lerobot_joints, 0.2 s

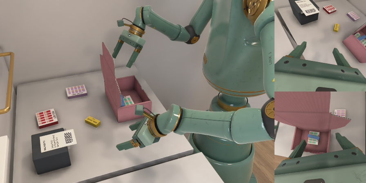R joints 24 7 -26 110 55 -105 26, 489 -51 186, 44 39 -81, 66 -75 0, 100. L joints 14 67 -53 111 3 -27 -107, 435 310 88, 73 -26 -64, -34 -94 0, 90. Torso joints 379. Base. Camera 367 935 712, 5 -82 -57, -100 -6 0
{"right_j1.pos": 23.6, "right_j2.pos": 6.6, "right_j3.pos": -26.3, "right_j4.pos": 109.8, "right_j5.pos": 54.8, "right_j6.pos": -105.0, "right_j7.pos": 26.0, "right_grip.pos": 91, "left_j1.pos": 13.9, "left_j2.pos": 67.0, "left_j3.pos": -53.2, "left_j4.pos": 110.6, "left_j5.pos": 2.5, "left_j6.pos": -27.1, "left_j7.pos": -106.6, "left_grip.pos": 82, "t1.pos": 378.9, "forward.pos": 0.0, "left.pos": 0.0, "turn_left.pos": 0.0}

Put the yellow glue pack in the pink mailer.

{"right_j1.pos": 31.4, "right_j2.pos": 10.4, "right_j3.pos": -21.8, "right_j4.pos": 103.6, "right_j5.pos": 69.3, "right_j6.pos": -106.8, "right_j7.pos": 16.6, "right_grip.pos": 91, "left_j1.pos": 13.9, "left_j2.pos": 67.0, "left_j3.pos": -53.2, "left_j4.pos": 110.6, "left_j5.pos": 2.6, "left_j6.pos": -27.1, "left_j7.pos": -106.7, "left_grip.pos": 82, "t1.pos": 378.9, "forward.pos": 0.0, "left.pos": 0.0, "turn_left.pos": 0.0}
